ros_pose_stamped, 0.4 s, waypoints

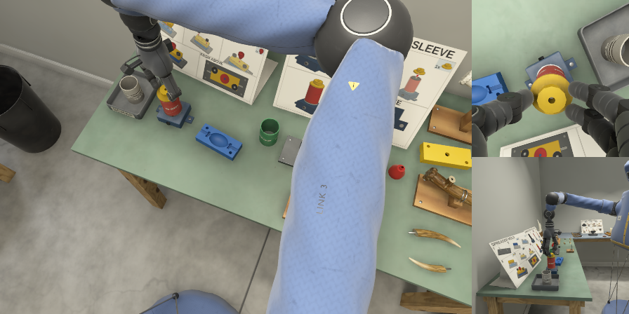R 763 148 148, 0 1 -100, 65 76 1, 39, tips 0 -32 177, 15 31 178, -15 30 178. Base. Camera 285 -169 901, 38 10 -92, 21 -98 -2
pose: {position: {x: 0.7629, y: 0.1481, z: 0.1477}, orientation: {x: -0.346, y: -0.938, z: -0.005, w: 0.002}}
gripper: {position: 0.0395}
thumb: {thumb_x: 0.0000, thumb_y: -0.0319, thumb_z: 0.1767}
index: {index_x: 0.0152, index_y: 0.0305, index_z: 0.1781}
middle: {middle_x: -0.0152, middle_y: 0.0296, middle_z: 0.1778}
base: {forward: 0.0000, left: 0.0000, turn_left: 0.000}

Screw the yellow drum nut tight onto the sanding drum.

pose: {position: {x: 0.7644, y: 0.1475, z: 0.1489}, orientation: {x: 0.048, y: -0.999, z: -0.004, w: 0.001}}
thumb: {thumb_x: 0.0000, thumb_y: -0.0323, thumb_z: 0.1767}
index: {index_x: 0.0152, index_y: 0.0301, index_z: 0.1780}
middle: {middle_x: -0.0152, middle_y: 0.0298, middle_z: 0.1778}
base: {forward: -0.0002, left: 0.0001, turn_left: 0.000}
